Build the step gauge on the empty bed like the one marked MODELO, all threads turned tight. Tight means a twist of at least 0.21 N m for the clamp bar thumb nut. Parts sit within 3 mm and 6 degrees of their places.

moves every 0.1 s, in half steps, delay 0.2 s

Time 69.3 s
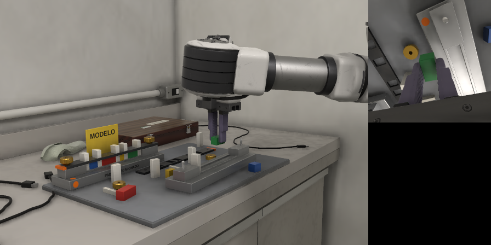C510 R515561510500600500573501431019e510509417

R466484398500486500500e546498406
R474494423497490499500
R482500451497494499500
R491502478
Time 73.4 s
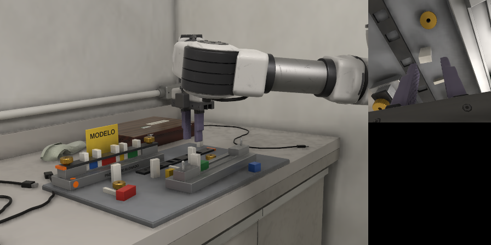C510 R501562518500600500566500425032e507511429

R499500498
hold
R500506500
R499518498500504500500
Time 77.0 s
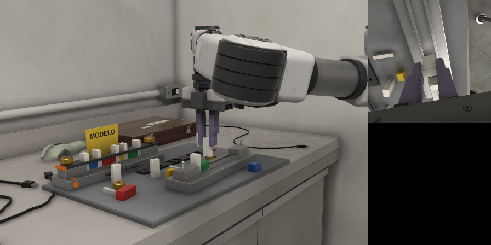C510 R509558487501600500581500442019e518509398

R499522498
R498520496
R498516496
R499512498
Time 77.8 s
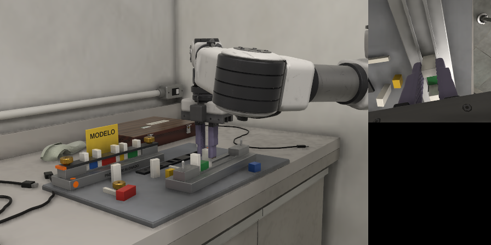C510 R508565486500600500581500442019e519513397

hold
R500500500500500500500
hold
hold
hold
R500500500500500500513
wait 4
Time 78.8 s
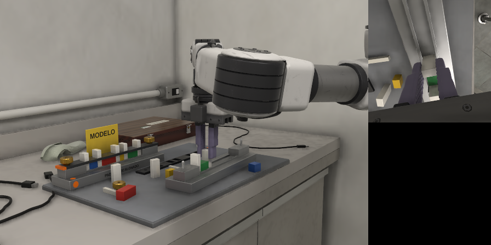C510 R508565486500600501581501442019e519513397

hold
R500492500
R499476498
R496464497499494498500
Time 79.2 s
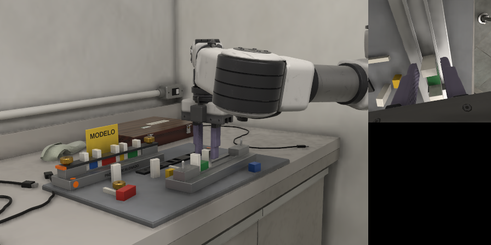C510 R508564486500600501581501442032e519513397

R489464501499480498500
R479474504500464500503
R467484506500444500500e497478508
R461492507500430500500e497478511
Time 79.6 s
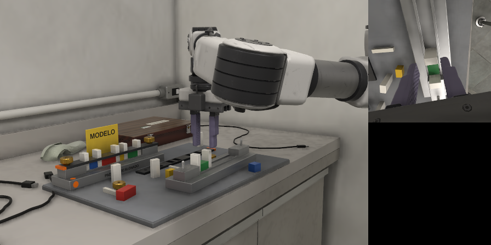C510 R506557487500600500589500455032e518509398

R457498509500424500500e496480513
R456504507500420500500e496484513
R454510506500420500500e495490512
R456514507503422501500e495494512
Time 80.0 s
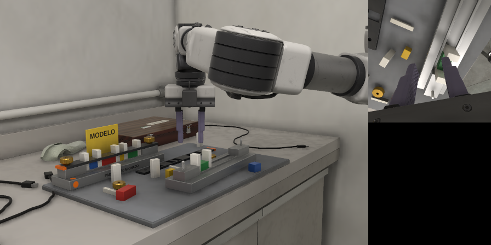C510 R497557488500600500600500510035e517505401

R459520508503426501500
R465526507500436500500
R475530504500456500500
R486528503500476500500
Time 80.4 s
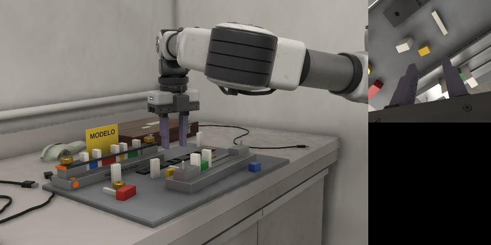C510 R488561489500600500580500560035e516505404

R494514501500490500500
hold
hold
R502516499
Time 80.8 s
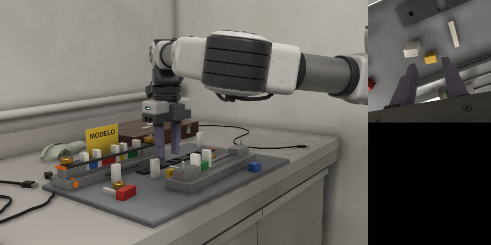C510 R486565490500600500572500569035e515507404

R500532500
R500542500e499514498
R500542500
R499534498500498500500
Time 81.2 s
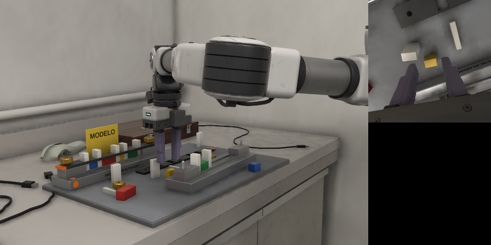C510 R486571490500600500573500569035e515510404

R500524500
R500512500
hold
hold
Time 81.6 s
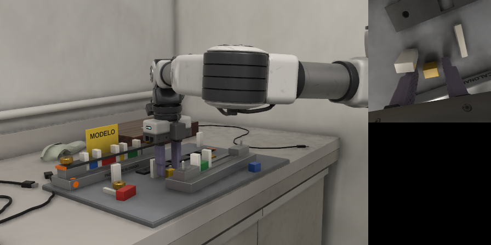C510 R486576489500600500572500569035e515512404

R500500500500500500475
hold
hold
hold
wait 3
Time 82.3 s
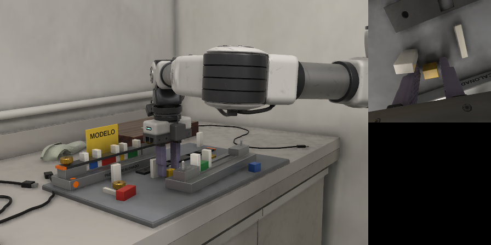C510 R486576490500600500572500569020e515512404

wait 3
R500480500
R502458499500504500500
R511440499500518500500
R523434502500534500500e506468495
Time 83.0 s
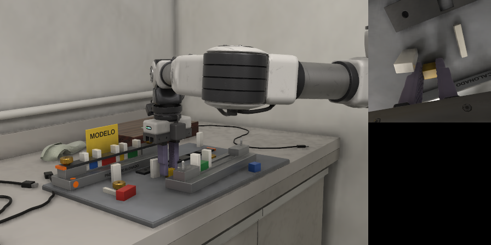C510 R486573490500600500572500569019e515511404

R537442501500554500500e508468494
R546454501498570501500
R547466500498576501500
R548472502500578500500e504498494
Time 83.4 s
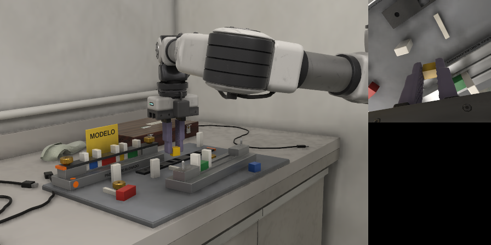C510 R492560490500600500590500543019e516505403

R550480501500578500500e504500494
R550486501498578501500e501504497
R547496500497574499500e499510498
R541502501499566498500e498516496
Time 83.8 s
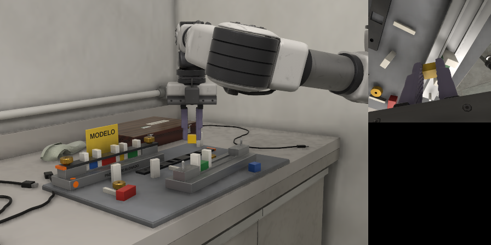C510 R503555490499600500599501485019e517505401

R530514501500548500500e498520496
R518520500500530500500e499514498
R507514501500514500500
hold
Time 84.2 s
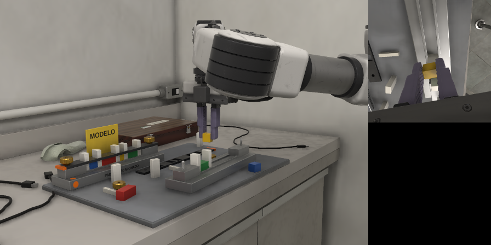C510 R511556490500600500583500445019e517508401

R500500500
hold
R500502500
R500512500
R500524500
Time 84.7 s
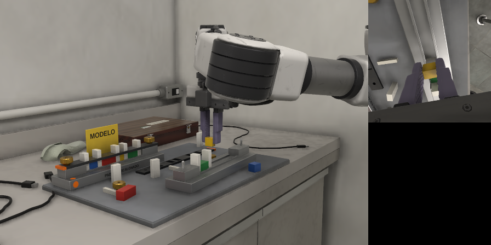C510 R511557490500600500581500442019e517509401

R500532500
R498536501
R500532500
R499526498
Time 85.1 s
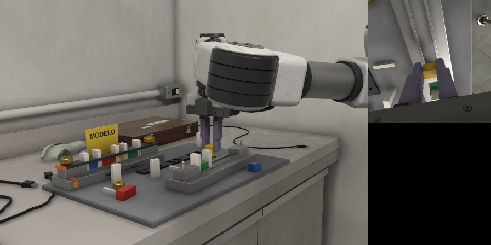C510 R511564490500600500581500442019e517513400

R498520496
R499516498
R499512498
R497510499
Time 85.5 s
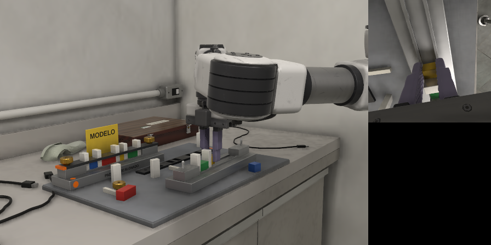C510 R511569490500600500581500442019e517515400

hold
hold
R499502498500500500513
hold
hold
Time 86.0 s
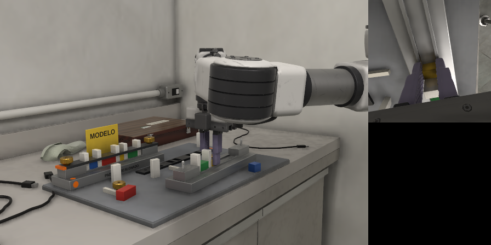C510 R511570490500600501581500442019e517516400

hold
R500496500
R500480500
R500462500e500476504
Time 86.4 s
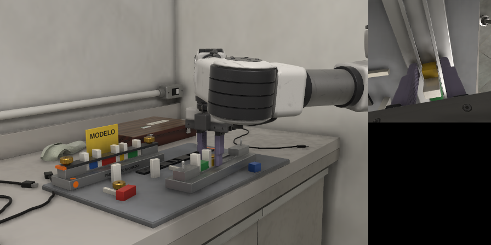C510 R511570490500600501581500442032e517516400

R500448500e501464506
R498442501500498500503
R488456499500486500500
R473474500500472500500
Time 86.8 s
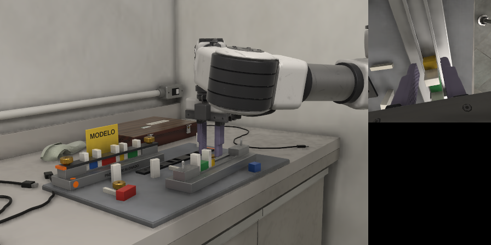C510 R511561490500600500582500442032e517510400

R458488501500454500500
R445496502500440500500e498486505
R436504499500430500500e497486508
R435508500502428499500e497490511
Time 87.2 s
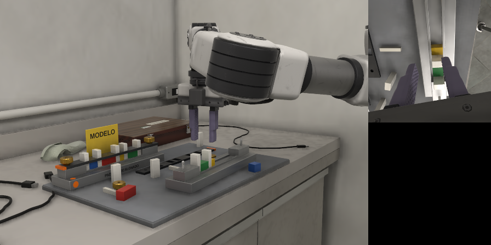C510 R504556490500600500594500466035e517507401

R435512500502428499500
R435514500500428500500
R439516500500432500500
R446518501500440500500e492502515
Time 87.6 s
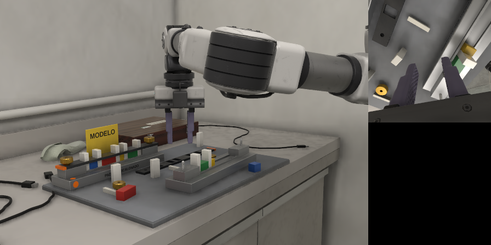C510 R489558490500600500598500520035e515506404

R460518500500456500500e495498512
R473516500501472502500
R487510500501486502500
hold
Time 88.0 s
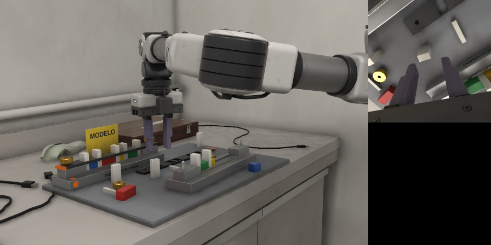C510 R479562490501600500583500556035e514507407

hold
hold
R500512500
R500524500
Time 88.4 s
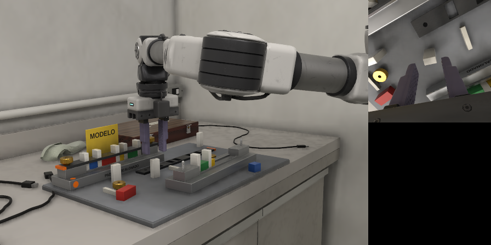C510 R478563490500600500581500559035e514507407

R500530500
R500532500
R500526500
R500518500
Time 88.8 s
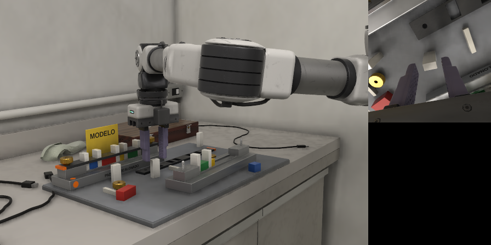C510 R478569490500600500581500559035e514511407

R500510500
hold
hold
R500500500500500500475
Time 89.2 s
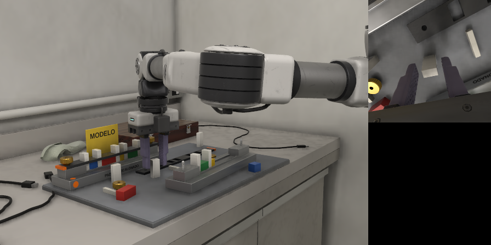C510 R478571490500600500581500559035e513512407

hold
hold
hold
hold
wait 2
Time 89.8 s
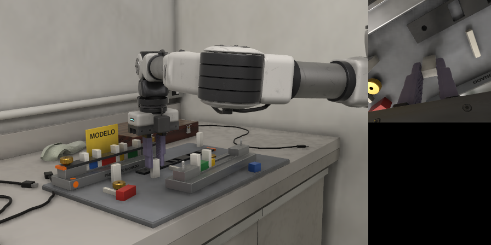C510 R478571490500600500581500559019e513512407

hold
R504484500500504500500
R513466500500514500500e504476498
R532450501500532500500
R549442504500550500500
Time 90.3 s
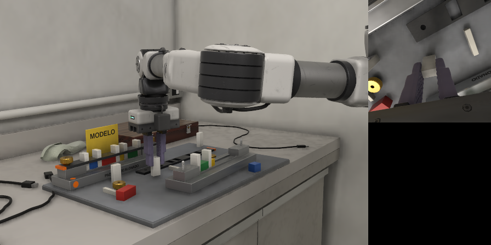C510 R479568490500600500583500555019e514510406

R561444505498562501500
R567448504498570501500e507480492
R567456504499572498500e507482492
R567464504499570498500e504488495
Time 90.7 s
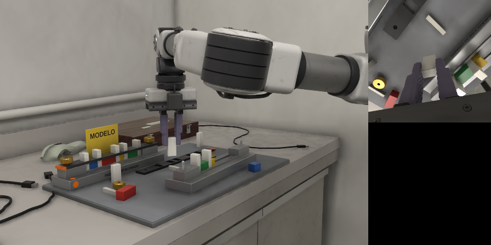C510 R492556491499600500599501514019e516505404

R567476504500570500500e503500496
R565490505500568500500e500506500
R555512503499558498500
R542532503499544498500
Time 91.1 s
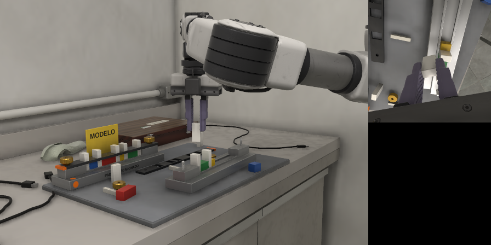C510 R506550492500600500592501462019e516504403

R524540503500526500500
R510536502500512500500
R504520500
hold
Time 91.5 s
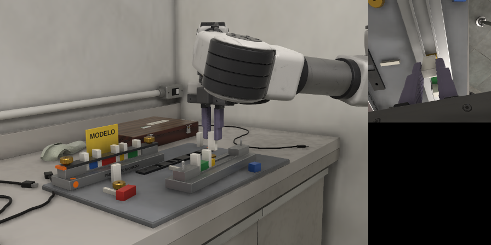C510 R512557492500600500581500442019e516510403

hold
R498508501
R497516499
R499520498
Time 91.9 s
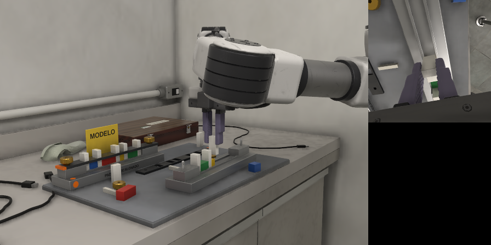C510 R513559492500600500581500442019e516511403

R499522498e502504495
R499520498
R499516498
R499512498
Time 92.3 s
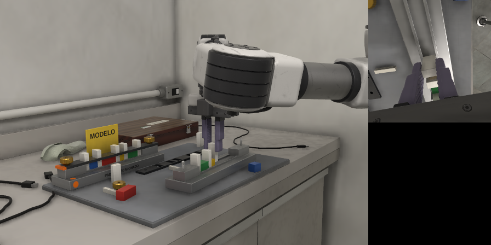C510 R512563492500600500581500442019e516512402

R499510498
hold
hold
R500500500
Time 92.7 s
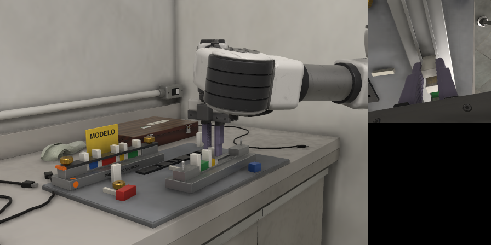C510 R512565492500600501581500442019e516513402

hold
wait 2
R500500500500500500513
hold
hold
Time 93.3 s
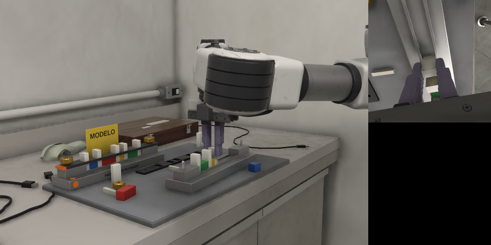C510 R512565492500600500581500442019e516513402

hold
R500494500
R500478500
R493462495
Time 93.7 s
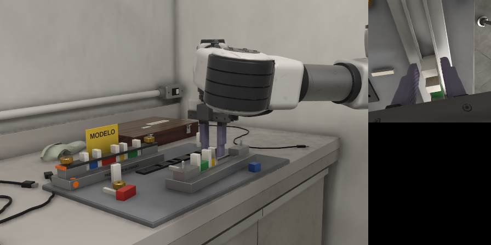C510 R512565492501600500581500442032e516513402

R480458483
R458464467500496500503
R431480448500494500500e522494464
R412494433500492500500e527496457
